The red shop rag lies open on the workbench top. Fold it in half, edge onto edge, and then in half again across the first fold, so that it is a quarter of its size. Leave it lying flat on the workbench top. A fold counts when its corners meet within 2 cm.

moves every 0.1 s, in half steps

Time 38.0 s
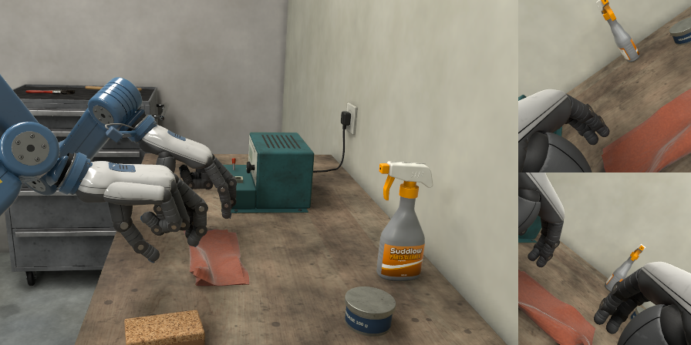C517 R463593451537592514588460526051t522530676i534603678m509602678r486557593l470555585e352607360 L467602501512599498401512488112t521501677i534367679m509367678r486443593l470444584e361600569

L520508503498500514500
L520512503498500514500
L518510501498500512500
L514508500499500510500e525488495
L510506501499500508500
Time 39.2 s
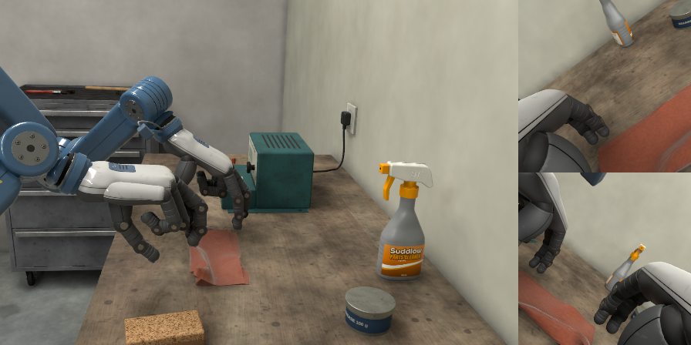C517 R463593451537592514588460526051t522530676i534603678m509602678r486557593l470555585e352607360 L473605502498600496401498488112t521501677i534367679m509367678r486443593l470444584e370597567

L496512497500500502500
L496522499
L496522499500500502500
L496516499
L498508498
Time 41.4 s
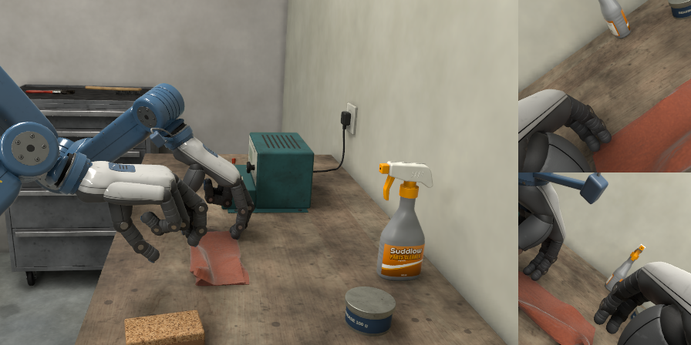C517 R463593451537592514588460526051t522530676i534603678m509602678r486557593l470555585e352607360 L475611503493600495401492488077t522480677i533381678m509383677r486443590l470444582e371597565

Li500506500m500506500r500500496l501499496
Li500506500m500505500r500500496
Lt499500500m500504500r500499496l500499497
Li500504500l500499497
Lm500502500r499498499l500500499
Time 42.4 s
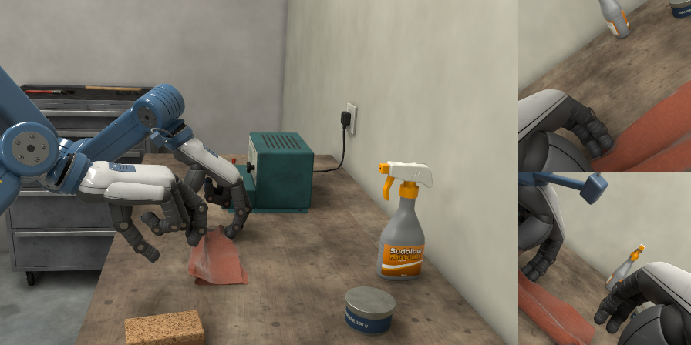C517 R463593451537592514588460526051t522530676i534603678m509602678r486557593l470555585e352607360 L475611503493600495401492488062t521475677i533391678m509392678r486442588l470444580e371597565

L498500498t500516500i500486500m500485500r500501504l500500502
Lt500516500i500485500m500484500r500501504l500500502
Li500488500m500486500r500500503l500500502
Li500492499m500490500r500500502l500500502
Li500495499m500493500
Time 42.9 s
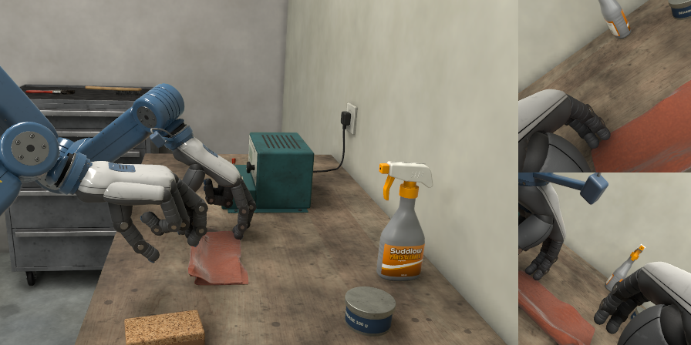C517 R463593451537592514588460526051t522530676i534603678m509602678r486557593l470555585e352607360 L475611503493600495401493488098t521492677i534373678m509374677r486443593l469444583e371597565

Lt500501500m500495501l501501501
Li500502500l501501501
L500500500i500503501m500497501
Li500503501m499498501
Lm499499501
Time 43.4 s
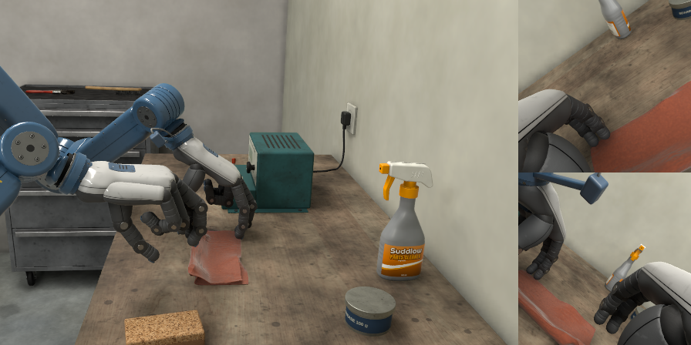C517 R463593451537592514588460526051t522530676i534603678m509602678r486557593l470555585e352607360 L475610503493600495401493488100t521494677i534373678m509371678r486443594l470445584e371597565

L500502498
Lm500500501
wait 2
Lm500500501
L500502500
L498498500
L494488499m500499500
L482480495
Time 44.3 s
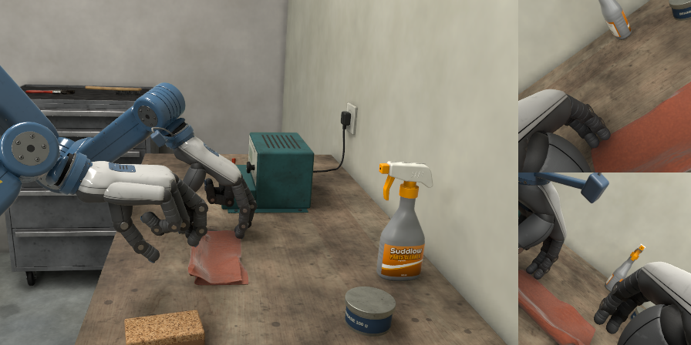C517 R463593451537592514588460526051t522530676i534603678m509602678r486557593l470555585e352607360 L475610503493600495401493488099t521494677i534374678m509373679r486443594l470445584e372597565

L469478493m500501499
L459484492
L456492494
L466498495
L482502497
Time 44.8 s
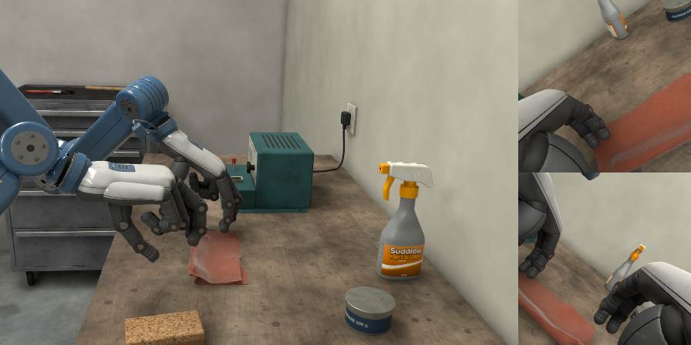C517 R463593451537592514588460526051t522530676i534603678m509602678r486557593l470555585e352607360 L467607502493600495401493488099t521494677i534374678m509374678r486443594l470445584e368598566

hold
hold
hold
R499494490499498506500 L499486496502504500500t500497500i500502500m500503500
R501488480496496512500 L499472496500508500500t500493500i500506500m500507500
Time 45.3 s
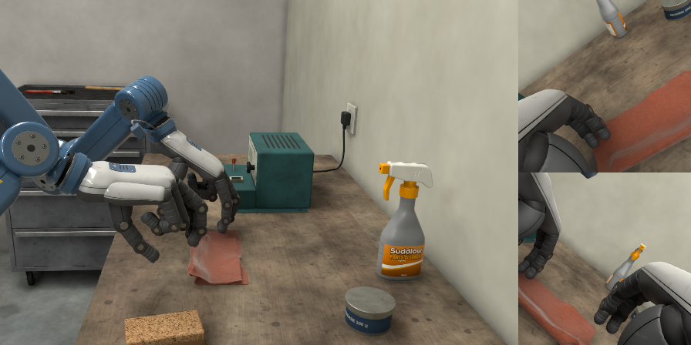C517 R463593450536592514588462527051t522530676i534603678m509602678r486557593l470555585e353606359 L466606502492600496401492489098t521493677i534374678m509374678r486443594l470445584e368598566

R503476462495490521500 L499454492500512498500t500490500i500509500m500510500
R506470446493486531500 L497446490498518498500t500489500i500510500m500511500
R509460435492484541500 L497446481499530496500t500489500i500510500m500511500
R510458433491482547500 L497454477499542496500t500490500i500511500m500511500
R509458439492482543500 L498466473497550495500t500491500i500511500m500510500
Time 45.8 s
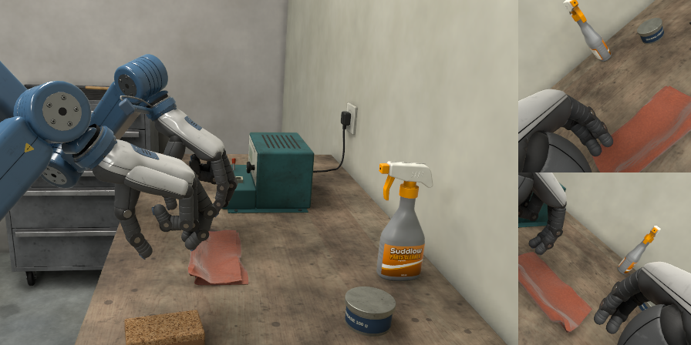C517 R464587438507599511591490539051t522530676i534603678m509602678r486557593l470555585e372595351 L466595498494600497401495511065t521477677i534389678m509391678r486443594l470445584e374593569

R506464444493484537500 L496472473497552495500t500492500i500505500m500505500
R503470452494488529500 L495480475497554495500t500498500i500505500m500503500
R502474460495490521500 L495486475495554495500t500497500
R501482466498492514500e531466480 L499492478495554495500i500503499m500503499r500500499
R501486468499492510500e521466469 L501496478496554497500t500499500i500501500m500501500r499500500
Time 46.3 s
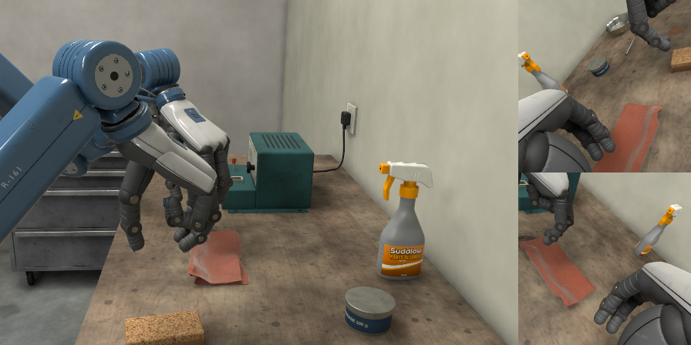C517 R464580426482598505586513549051t522530676i534603678m509602678r486557593l470555585e385584346 L466590492497600497417499556050t521470677i534398678m509398678r486443594l470445584e378588575

R503488468501492504500e509468463 L507498477496554497500t500499500r499500500
R502488470504492499500e501474466 L514500474496554499500i500499500r500500501
R502490472505492495500e492484471 L520502475498554500500
R502490472505492493500 L526504473500554500500
R502490472505494491500 L532506472500554498500
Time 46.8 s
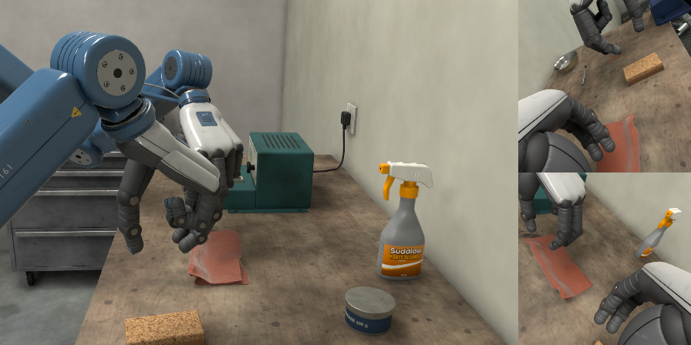C517 R465577419483598506582511556051t522530676i534603678m509602678r486557593l470555585e384578337 L471591487496600499454499589050t521469677i534398678m509398678r486443594l470445584e387581575

R502490472508494489500 L534510473500552500500r500500499
R500492474508494489500 L532520474500548500500
R499494480508494489500 L527530480500542500500
R500496488 L516542488500524500500
L505546495
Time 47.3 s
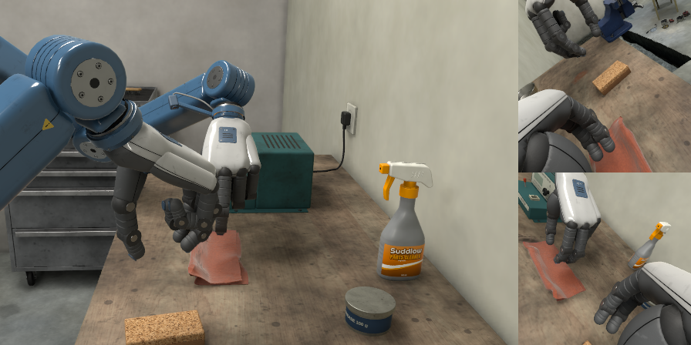C517 R466576414491599511580501560051t522530676i534603678m509602678r486557593l470555585e377579332 L478596482495600501490499600050t521469677i534398678m509398678r486443594l470445584e398575567

L498540500
L498524500
L496510499
L496502497
R498500498
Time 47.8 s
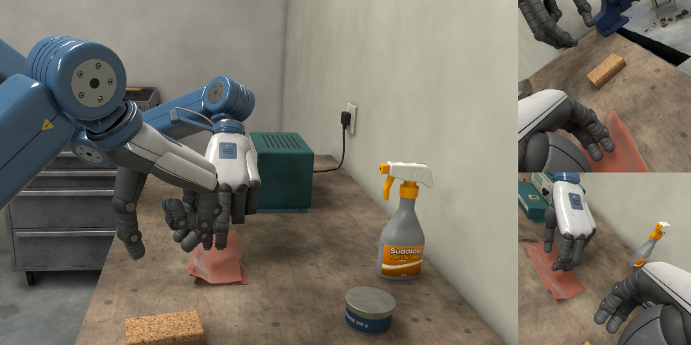C517 R466576414491599511580500560051t522530676i534603678m509602678r486557593l470555585e377579332 L479604482496600501491499600050t521469677i534398678m509398678r486443594l470445584e396577567

hold
L498500498
L498514500498500498500
L498528500
L498532502
L498524500
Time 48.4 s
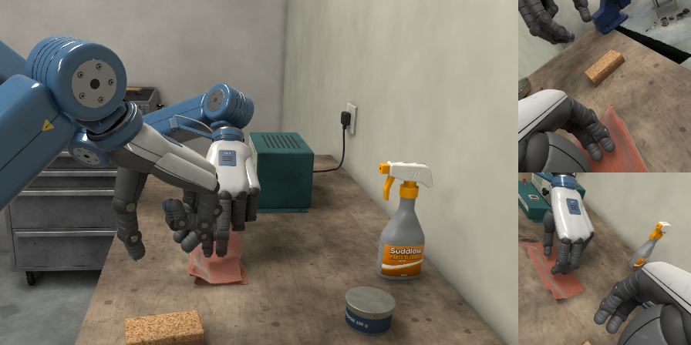C517 R466576414491599511580501560051t522530676i534603678m509602678r486557593l470555585e377579332 L479609482496600500491500600050t521469677i534398678m509398678r486443594l470445584e394579567

L498516500
L498510498500500498500
L498506498
L496506497
L496506499
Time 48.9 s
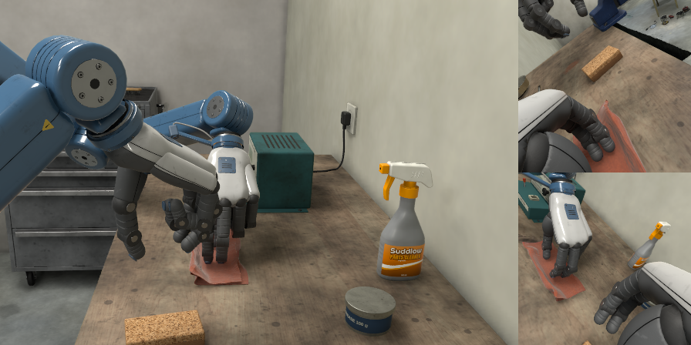C517 R466576414491599511580500560051t522530676i534603678m509602678r486557593l470555585e377579332 L479612482497600500491500600050t521469677i534398678m509398678r486443594l470445584e393580567

Lm500499500
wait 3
Lt500497500i500503500m500503500
Lt500495500i500504500m500504500
L498506498i500504500m500505500
Lt500495500i500504500m500504500
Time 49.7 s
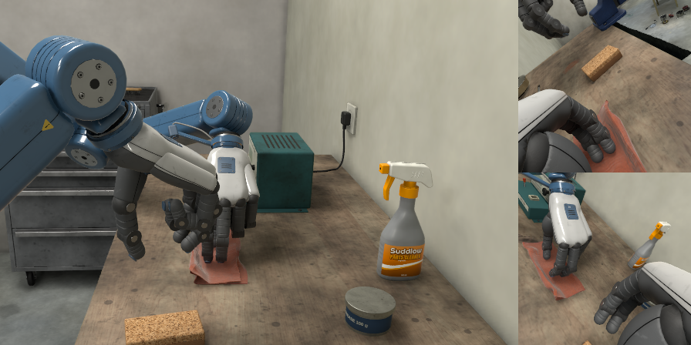C517 R466576414491599511580500560051t522530676i534603678m509602678r486557593l470555585e377579332 L479612482497600500491499600044t521467677i534401678m509402678r486443594l470445584e393580567

Lt500495500i500504500m500504500
L496504497t500495500i500504500m500504500
Lt500494500i500504500m500504500
L496506497500500500500t500494499i500504500m500504500
Lt500494499i500504500m500504500
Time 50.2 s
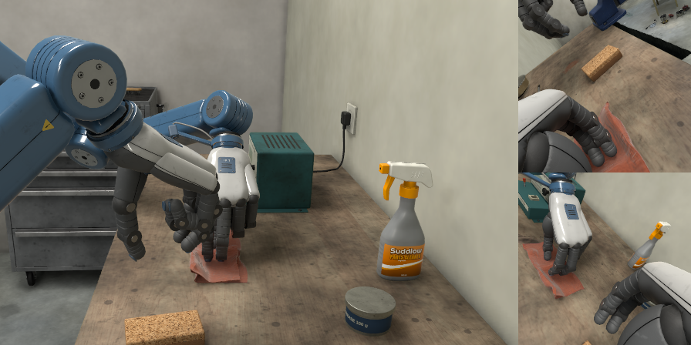C517 R466576414491599511580501560051t522530676i534603678m509602678r486557593l470555585e377579332 L479612482497600501491499600034t521462677i534407678m509408678r486443594l470445584e393580567

Lt501494500i500505500m500504500
L498504500m500504500
L498504500502500502500t500496500i500505500m500504500
L496506499t500495500i500505500m500505500
Lt500494500i500505500m500505500
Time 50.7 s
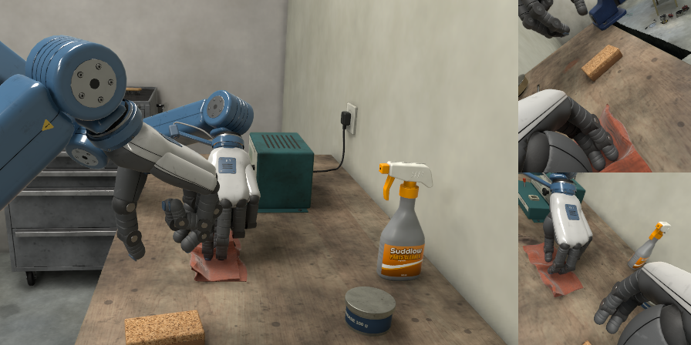C517 R466576414491599511580500560051t522530676i534603678m509602678r486557593l470555585e377579332 L479612482497600501491499600021t521456677i534413678m509414678r486443594l470445584e394580567

Li500505500m500504500
Lt501494500i500505500m500505500
Lt500493499i500505500m500505500
Lt500493499i500506500m500505500
Lt500493499i500506500m500505500
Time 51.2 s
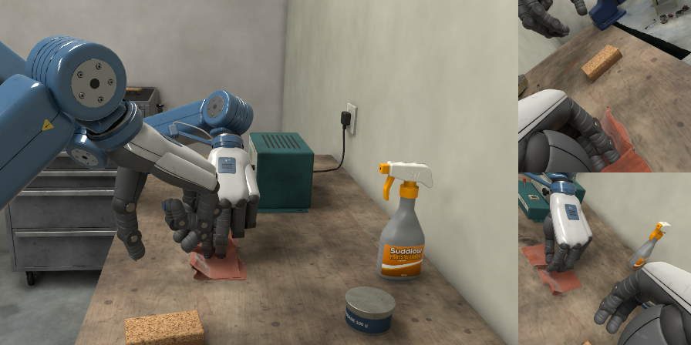C517 R466576414491599511580500560051t522530676i534603678m509602678r486557593l470555585e377579332 L479612482497600501491499600007t521449677i534421678m509421678r486443594l470445584e394580567

L498504500t500495500i500506500m500505500
Lt501494500i500502500m500505500
Lt501499499m500505500
L496506499i499500499m500506500
Lt501490497i499506498m500503498
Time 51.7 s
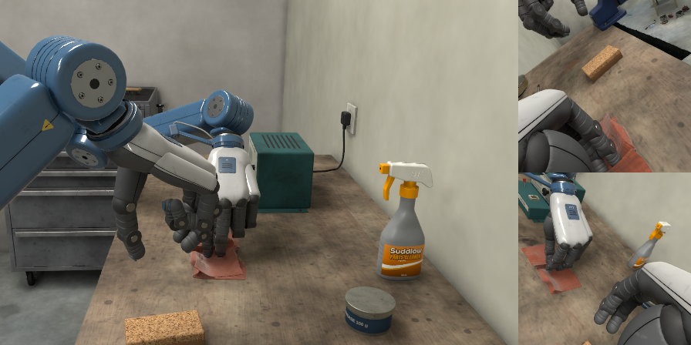C517 R466576414491599511580500560051t522530676i534603678m509602678r486557593l470555585e377579332 L479611482497600501491499600002t521449677i534423679m509428678r486443594l470445584e394580567

Lt501484496i498509497m499503497r500500496l500499497
Lt502479494i498510497m499505496l501499496
Lr500500496
Lt502481494r500500496l501499496
Lr500500496
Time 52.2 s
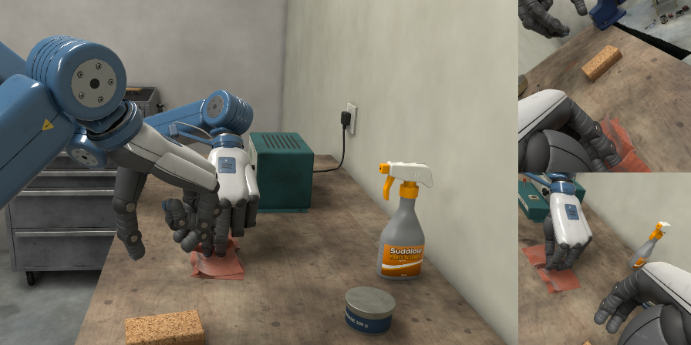C517 R466576414491599511580500560051t522530676i534603678m509602678r486557593l470555585e377579332 L479611482497600501490499600000t521447677i534425678m509426678r486443589l470443580e394580567

L498492500502500500500r500499496l500499497
L497482504506500501500r500499496l500499497
L497466508510500499500r500499496l500499497
L494448511516500500500r500499496l500499497
L496442512516500500500i498508497l500499497
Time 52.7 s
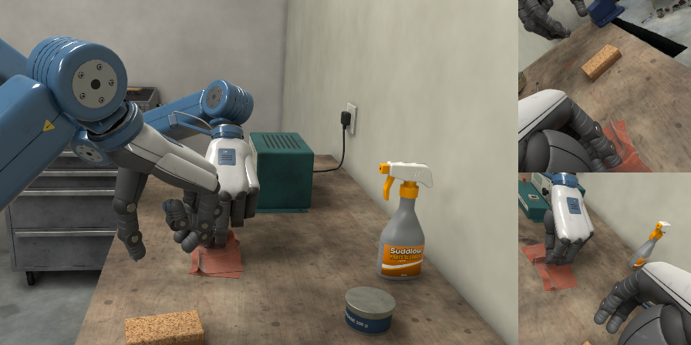C517 R466576414491599511580501560051t522530676i534603678m509602678r486557593l470555585e377579332 L478606484497600508490492599000t521446677i534426678m509426678r486442582l469442574e397576568

L497454508512500502500r499498498
L497476504
L498490500r499498499
L498496500r500498499
hold
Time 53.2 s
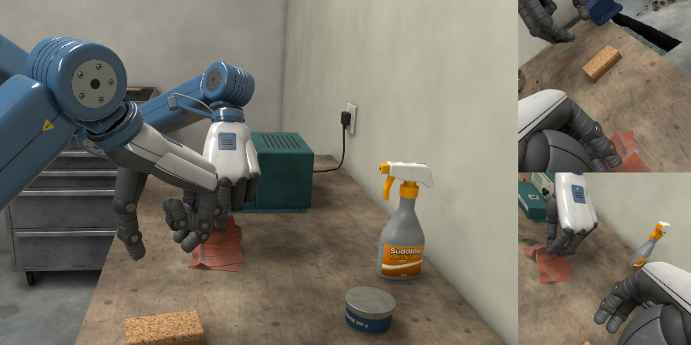C517 R466576414491599511580501560051t522530676i534603678m509602678r486557593l470555585e377579332 L478599486496599513490487599000t521446677i534426678m509426678r486440580l469441572e400573568

hold
L496498497502500500500
L499502496500500500500
L499510494498500500500
L499520492494500499500
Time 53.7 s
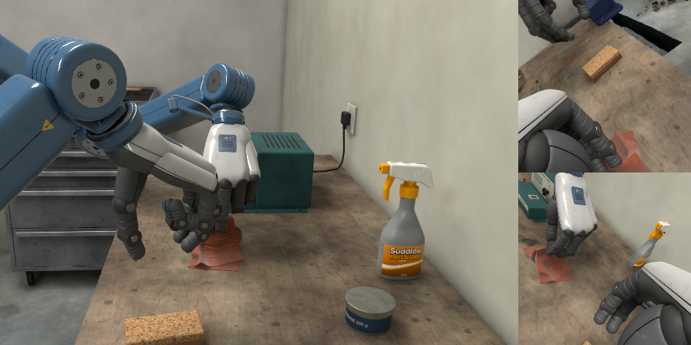C517 R466576414491599511580501560051t522530676i534603678m509602678r486557593l470555585e377579332 L478601485496599512490488599000t521446677i534426678m509426678r486439580l469441572e400573568

L497528490490502499500
L498532488488500498500
L497532490490500499500
L499524492492500499500
L499516494
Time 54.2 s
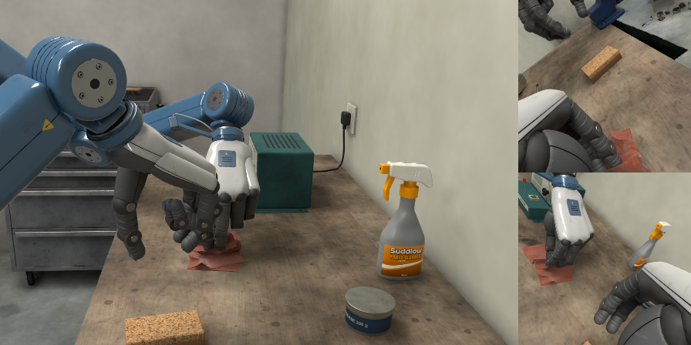C517 R466576414491599511580500560051t522530676i534603678m509602678r486557593l470555585e377579332 L479609483496600504491496600000t521446677i534426678m509426678r486439580l469441572e396578567

L499508494496500499500
hold
L498498500500500500500
hold
hold
hold
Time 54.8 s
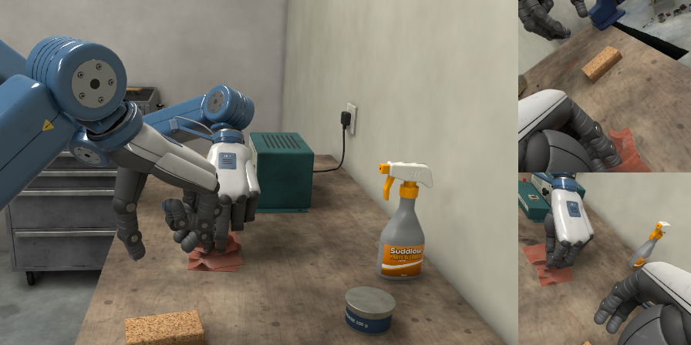C517 R466576414491599511580501560051t522530676i534603678m509602678r486557593l470555585e377579332 L479609482496600503491497600000t521446677i534426678m509426678r486439580l469441572e395578567

L498492498t502483494
L498488498t501491497i499500499m500500498r500501502l501501502
L498484498t500507499i500488500m500486500r500503509l501501505
L496484497t500518500i500481501m500483499r500502507l502504508
L498484500t500522500i500478500m500480500r500502510l501502509
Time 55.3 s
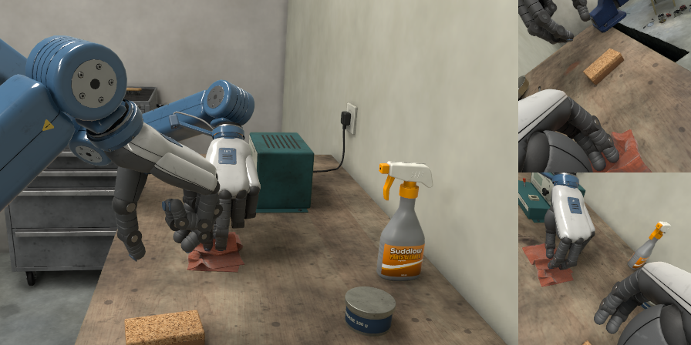C517 R466576414491599511580501560051t522530676i534603678m509602678r486557593l470555585e377579332 L479606482496600503491497600024t521457676i534411679m509411677r486442587l470444579e396578567

L500488500t500514501i500486500r500501507l500501506
Lt500505500m500494501r500501504l500500504
L500498498498500500500i500499500r500500502
L502500498498498500500
L504498501498498500500
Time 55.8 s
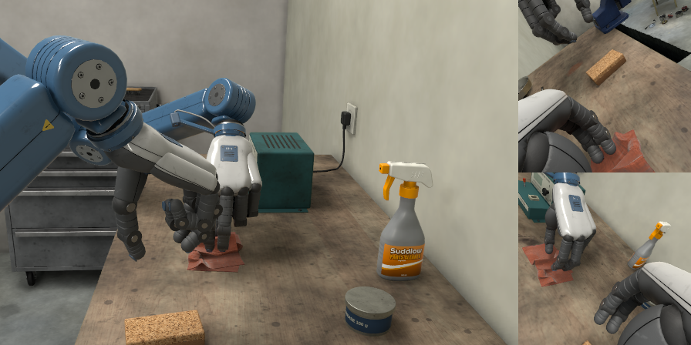C517 R466576414491599511580501560051t522530676i534603678m509602678r486557593l470555585e377579332 L480606482496600502490498599043t521466677i534402678m509402678r486443594l470445584e396577567

L502498500
L502498500498500500500
L502500498
L502500498
L500500498
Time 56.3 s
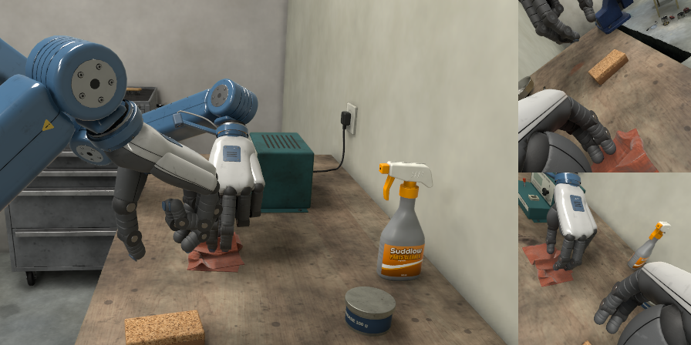C517 R466576414491599511580501560051t522530676i534603678m509602678r486557593l470555585e377579332 L481606483496600501490499600043t521466677i534402678m509402678r486443594l470445584e396577567

hold
hold
L498500500
L498510500500498498500
L498522498
L498526498
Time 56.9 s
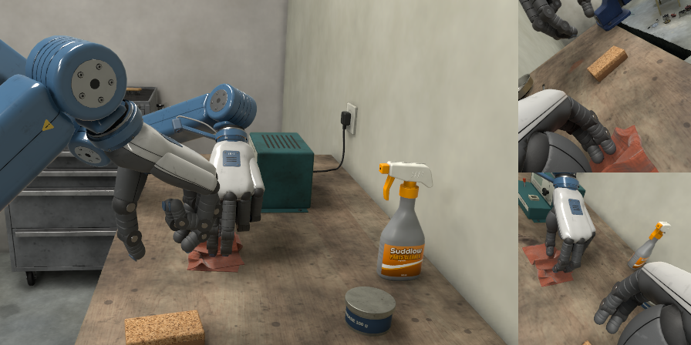C517 R466576414491599511580500560051t522530676i534603678m509602678r486557593l470555585e377579332 L481609483497600501489499599043t521466677i534402678m509402678r486443594l470445584e395578567

L498520498
L498512498
L498508498
L498506500
L496506499502500500500
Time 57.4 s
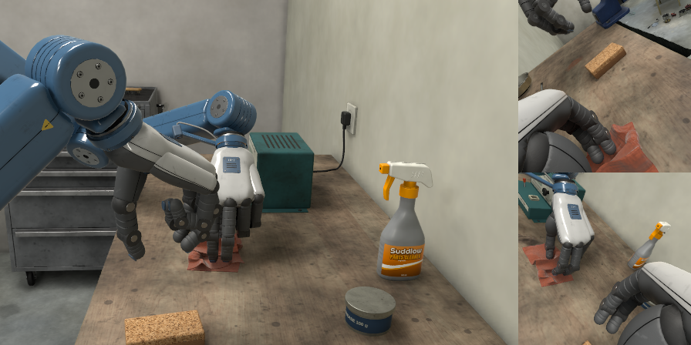C517 R466576414491599511580500560051t522530676i534603678m509602678r486557593l470555585e377579332 L481612482497600500489499599042t521466677i534402678m509402678r486443594l470445584e394579567

Lm500499500
hold
Lt500499500
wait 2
Lt500503500i500495500m500494501
L499506496t500508500i500491500m500490501
L499506494t500513500i500486500m500485501
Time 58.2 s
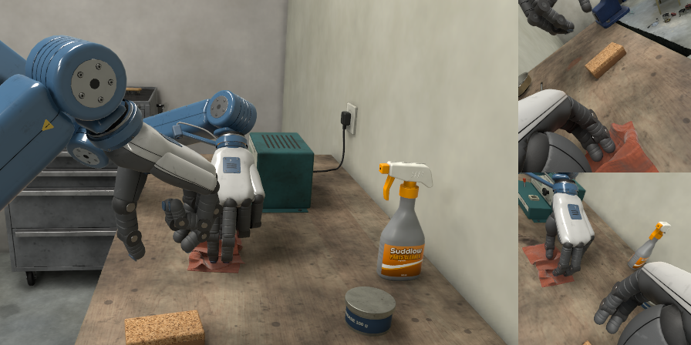C517 R466576414491599511580500560051t522530676i534603678m509602678r486557593l470555585e377579332 L481612482497600501489499599051t521470677i533397678m509397678r486443594l470445584e395579567

L497504492t500517500i500482500m501482500
L497506492t500518499i500481499m501480499
L497506490t500518499i500481499m500480499
L497504492t500516499i500483499m500481500
L497504492t500515499i500484499m500483500
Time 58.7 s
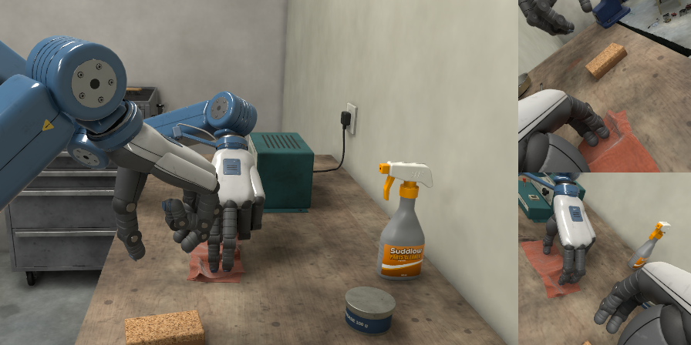C517 R466576414491599511580501560051t522530676i534603678m509602678r486557593l470555585e377579332 L481612481497600501489499599107t521497676i533369677m509369676r486443594l470445584e395579565

L497504492t500508500i500486498m500485499
L497504492t500503501i500494500m500486499
L497504492t500498501i500503502m500491500
L497504492i500507502m500496501
L497504492t500496501i500507502m499499502
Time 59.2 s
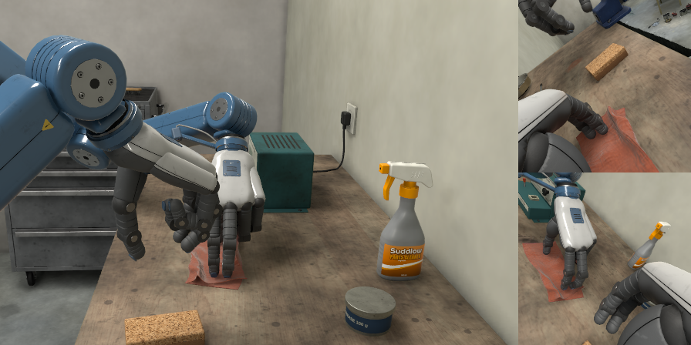C517 R466576414491599511580500560051t522530676i534603678m509602678r486557593l470555585e377579332 L481612479497600500489499599121t521502676i533363677m509356676r486443594l470445584e395579564

L499506492t501491501i500508501m500507502r500500498l500500499
L499506490t501486501i500509501m500510502r500500496l500500496
L497506490t501484501i500509501m500511501r500500496l501499496
L497506492i500507501m499510501r500500496l501499496
L499508494t500494500i500505500r500500496l501499496
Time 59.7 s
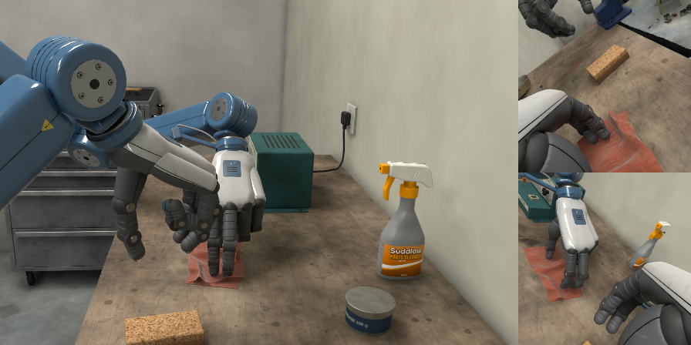C517 R466576414491599511580500560051t522530676i534603678m509602678r486557593l470555585e377579332 L482612477497600500489499599096t522488678i533373679m509367678r486443589l470444580e396579563

L499506496t500499499r500500496
L499506496r500499496l500499497
L499506494i500502500m500503500l500499498
L499506494i500502500m500503500r499498499
L499504492r499499501l500501502
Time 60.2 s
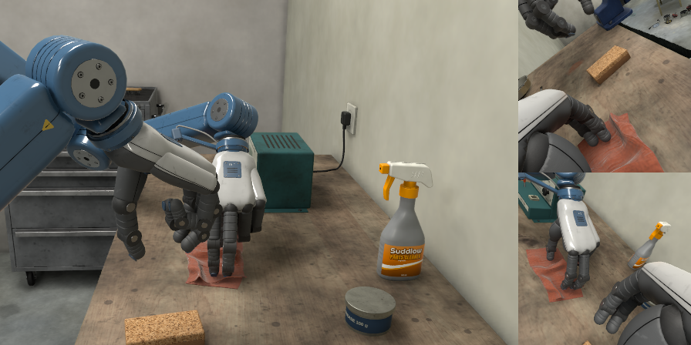C517 R466576414491599511580500560051t522530676i534603678m509602678r486557593l470555585e377579332 L482612475497600500490500599093t522488676i533377678m509371677r486442584l470442576e397579562

L499504492m500502500r499500503l500501503
L497504492i500501499r500501504l501501504
L497504492r500501503
Lm500500501r500500503l501501503
Lt500498500i500500501m500500501
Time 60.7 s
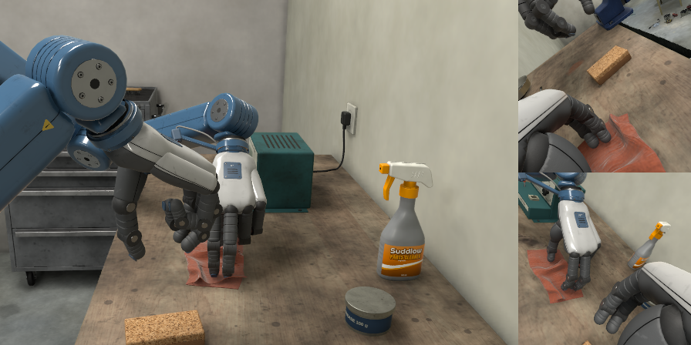C517 R466576414491599511580500560051t522530676i534603678m509602678r486557593l470555585e377579332 L482612474497600500489499599090t522488676i533380677m509375677r486442590l470444581e397579561

Lr500500502
Ll500500501
Lr500500501
Lt500502501i501498501m500497501r500500501l500500501
L498506498500500500500t499513501i500490501m500489501r500500502
Lt500523500i500480501m500479501l501500502
L498506498500500500500t501519500i500479499m500479500r500500502
